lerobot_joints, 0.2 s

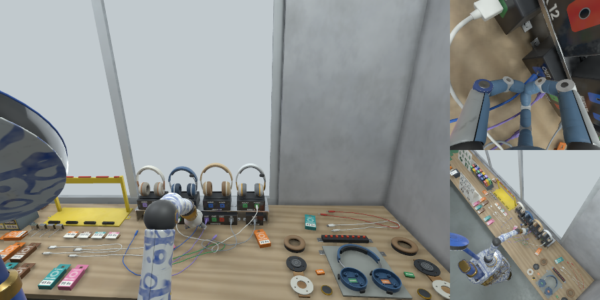R joints 1 27 3 97 -13 18 74, 686 -1 33, 61 -4 -79, 36 -88 31, 2, tips 0 -10 133, 6 3 130, -8 6 133. Torso joints 326. Base. Camera -312 -239 784, 94 8 -33, 7 -100 -4
{"j1.pos": 1.2, "j2.pos": 27.5, "j3.pos": 2.8, "j4.pos": 97.4, "j5.pos": -12.5, "j6.pos": 18.1, "j7.pos": 74.0, "grip.pos": 1, "thumb_x.pos": 0.0, "thumb_y.pos": -9.5, "thumb_z.pos": 132.6, "index_x.pos": 6.0, "index_y.pos": 3.5, "index_z.pos": 129.7, "middle_x.pos": -7.8, "middle_y.pos": 6.1, "middle_z.pos": 133.1, "t1.pos": 325.9, "forward.pos": 0.0, "left.pos": 0.0, "turn_left.pos": 0.0}

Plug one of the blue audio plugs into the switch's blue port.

{"j1.pos": 1.2, "j2.pos": 27.6, "j3.pos": 2.8, "j4.pos": 97.3, "j5.pos": -12.5, "j6.pos": 18.1, "j7.pos": 74.0, "grip.pos": 0, "thumb_x.pos": 0.0, "thumb_y.pos": -2.6, "thumb_z.pos": 128.8, "index_x.pos": 0.9, "index_y.pos": 0.3, "index_z.pos": 126.8, "middle_x.pos": 1.2, "middle_y.pos": -1.1, "middle_z.pos": 126.2, "t1.pos": 325.9, "forward.pos": 0.1, "left.pos": 0.0, "turn_left.pos": 0.0}
